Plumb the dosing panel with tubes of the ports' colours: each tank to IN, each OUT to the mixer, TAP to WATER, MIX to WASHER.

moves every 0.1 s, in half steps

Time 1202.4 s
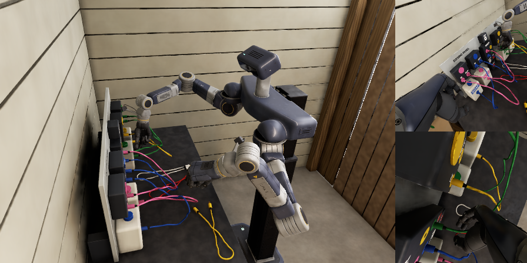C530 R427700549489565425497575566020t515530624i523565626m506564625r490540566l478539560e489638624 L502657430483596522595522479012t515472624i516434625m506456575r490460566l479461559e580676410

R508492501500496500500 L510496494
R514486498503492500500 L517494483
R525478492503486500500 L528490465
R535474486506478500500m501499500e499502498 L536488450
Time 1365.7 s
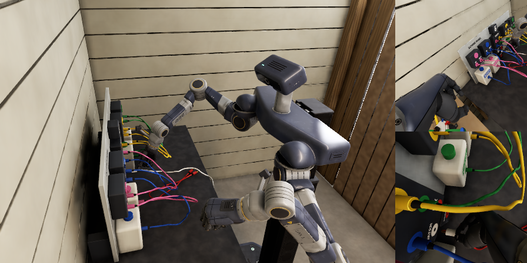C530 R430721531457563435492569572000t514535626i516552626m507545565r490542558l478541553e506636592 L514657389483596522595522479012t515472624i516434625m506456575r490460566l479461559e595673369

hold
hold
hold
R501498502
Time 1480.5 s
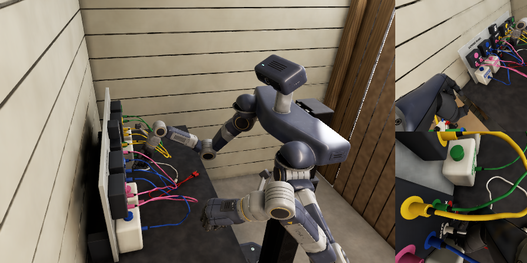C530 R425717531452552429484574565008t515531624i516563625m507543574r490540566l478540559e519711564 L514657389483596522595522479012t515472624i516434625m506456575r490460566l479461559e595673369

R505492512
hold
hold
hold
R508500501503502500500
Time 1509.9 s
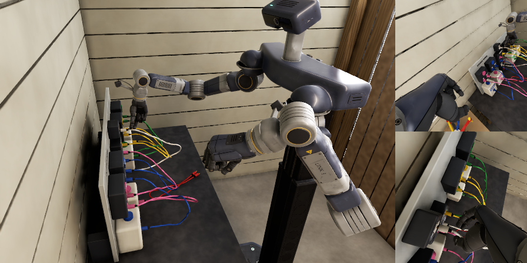C530 R426663539484579441493559581020t515529625i524564625m506564625r490540566l478539559e503633580 L514607389483596522595522479012t515472624i516434625m506456575r490460566l479461559e595623369

R487512485t500501500i500501500m500499500r500501500l501500500
R491510489t500507498i500497499m500497499r500500499l500500499
R495506494t501512497i499495499m500494498r500500497l500500498
Rt500498500i500499500m500501500r500500501l500500501
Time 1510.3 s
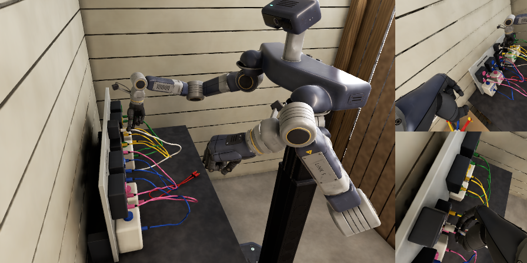C530 R423666537484579441492559581009t515537623i523561624m506560624r490540565l479539558e501633578 L513607389483596522595522479012t515472624i516434625m506456575r490460566l479461559e595623369

Rm500502501
Rt499493502i501500501m500499501r500500502
Rt500496501i500498501
Ri500497500m500496500
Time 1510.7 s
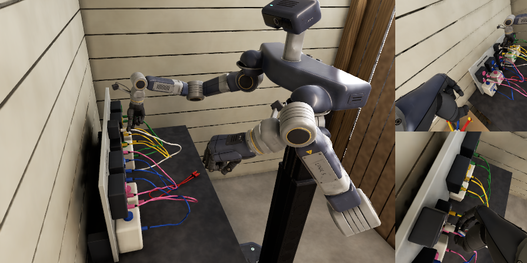C530 R423666537484579441492559581013t515531624i524560625m506559625r490540566l479539560e501633578 L513607389483596522595522479012t515472624i516434625m506456575r490460566l479461559e595623369

Rt500499500i500495500m500496500
Ri500495500m500496500
Ri500495500m500495500
Ri500499500m500495500
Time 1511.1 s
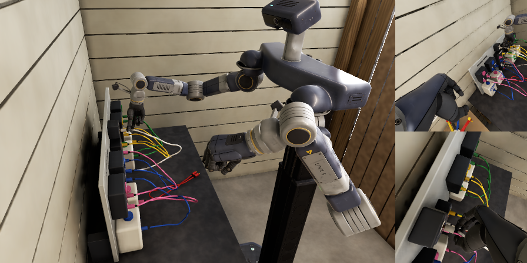C530 R423666537484579441492559581009t515531624i524555626m506554625r490540566l479539560e501633578 L513607389483596522595522479012t515472624i516434625m506456575r490460566l479461559e595623369

Ri500501500m500495500
Rm500495500
Rm500494500
Rt500507499i499496499m499496498l500500499
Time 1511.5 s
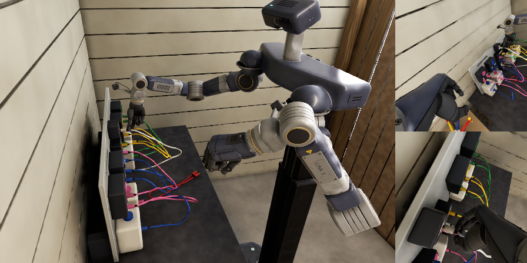C530 R423666537484579441492559581008t515531624i524556626m507550627r490540566l479539560e501633578 L513607389483596522595522479012t515472624i516434625m506456575r490460566l479461559e595623369

Rt502519494i498489496m499492494r500500497l500500498
Rt500505500i500495500m500496499r499500500l501500500
Ri500501500m500497499
Rt502514496i499494498m498491496r500500499l500500499
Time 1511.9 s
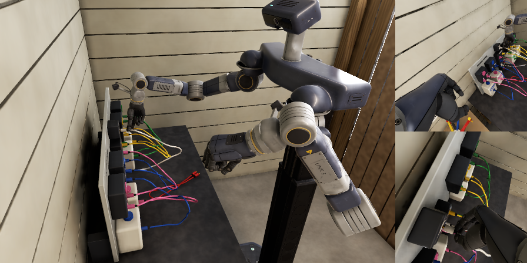C530 R423666537484579441492559581003t515534625i524553625m507551627r490540566l479539560e501633578 L514607389483596522595522479012t515472624i516434625m506456575r490460566l479461559e595623369

Rt503527489i497487494m497484491r500500497l500500497
Rt504532485i496484493m498481489
Rt504531486r500500497l501501497
Rr500500497
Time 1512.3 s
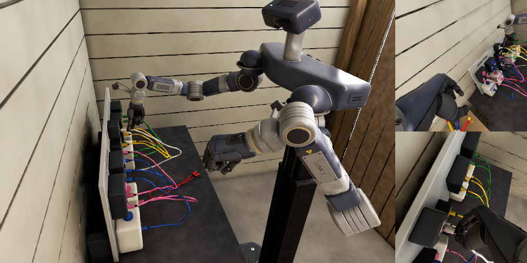C530 R423666537484579441492559581002t514535624i521553625m506550626r490540562l479539556e501633578 L513607389483596522595522479012t515472624i516434625m506456575r490460566l479461559e595623369

Rl501501498
Rr500501497l500500498
Rl500500498
Rr500501497l500500498
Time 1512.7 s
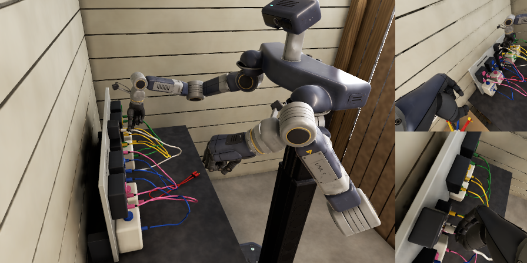C530 R423666537484579441492559581002t514535624i520553625m506550626r490541559l479540553e501633578 L513607389483596522595522479012t515472624i516434625m506456575r490460566l479461559e595623369

Rl500501498
Rr500501498
Rl500501499
Rr500501499l500501499
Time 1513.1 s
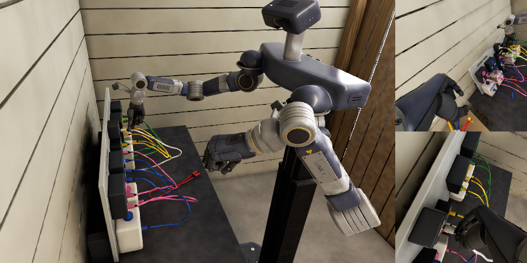C530 R423666537484579441492559581002t514535624i520553625m506550626r490542557l478541552e501633578 L513607389483596522595522479012t515472624i516434625m506456575r490460566l479461559e595623369

Rr500501499
hold
R499498498r500501499
R495498497
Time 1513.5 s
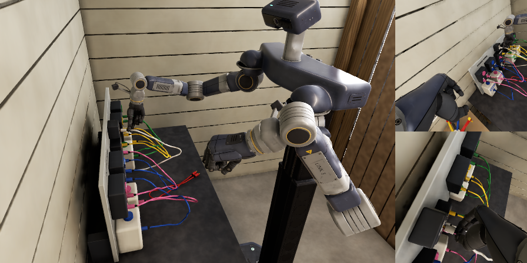C530 R423666537484579441492559581002t514535624i520553625m506550626r490543556l478542551e501632578 L514607389483596522595522479012t515472624i516434625m506456575r490460566l479461559e595623369

R492496497
R489496496e490486495
Rt505531486
hold
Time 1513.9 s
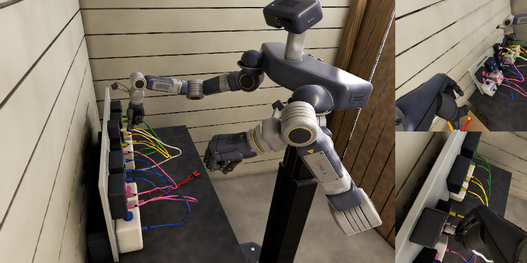C530 R423665537485579441492559581002t514535624i519553625m506550626r490543556l478542551e500631577 L514607389483596522595522479012t515472624i516434625m506456575r490460566l479461559e595623369

hold
R485498495t505533484i500482492m498481488
R481496493t506535483m498480488
R478496493t506536482i499481491
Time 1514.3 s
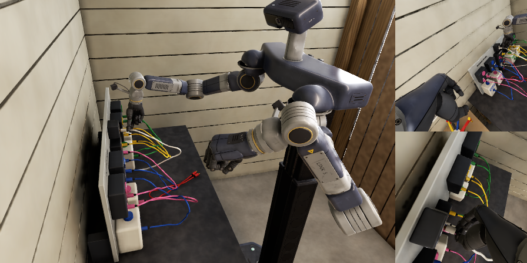C530 R422666536485580441493558581002t514535624i522553625m506550627r490543556l478542551e499630576 L514607389483596522595522479012t515472624i516434625m506456575r490460566l479461559e595623369

R474496491m497479487
hold
hold
hold
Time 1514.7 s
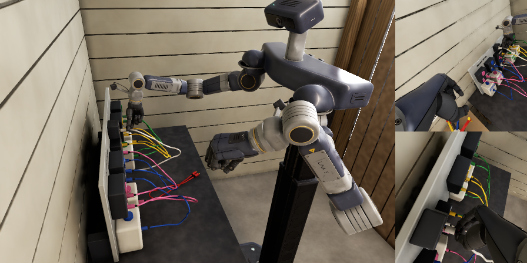C530 R422666537486580441493558581001t514535624i523553625m507550627r490543556l478542551e499630576 L515606390483596522595522479012t515472624i516434625m506456575r490460566l479461559e595623369

hold
R471496488t506539480i495480490m497478486
R467496486t506540478i495479490m497477485
R464494483
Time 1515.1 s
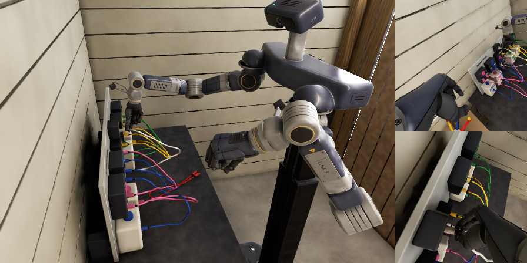C530 R421665537486580442494558581001t514535624i523552625m506550627r490543556l478542551e498629575 L515606390482596522595522479012t515472624i516434625m506456575r490460566l479461559e595623369

R469496482t506541478m497477485
hold
R470498481
Ri495478489
hold
Rt506538480i495480490m497478486
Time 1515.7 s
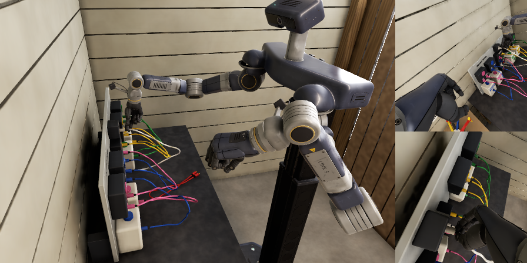C530 R421665537486580442494558581001t514536624i523553626m506550627r490543556l478542551e497629574 L515606390482596522595522479012t515472624i516434625m506456575r490460566l479461559e594623369

R476498484t505534484i496482492m497480488
R480498486t505531486i496484493m498482489
R487498490t504529488i496485494m498483490
R498500494t504528489i497485494m498484491
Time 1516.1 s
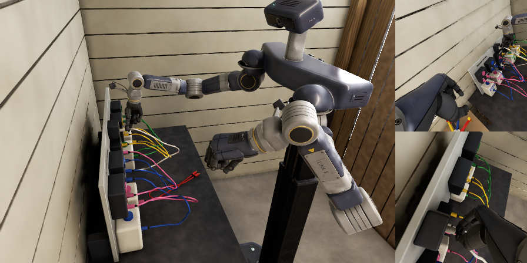C530 R420665537485580441493558581001t513536624i520554626m506550626r490543556l478542551e498629575 L514606389483596522595522479012t515472624i516434625m506456575r490460566l479461559e595623369

R506502498t505526490m499485492
R506500498t504526490i497487494
R506500498498500501500t504525490m499485492
R506500498
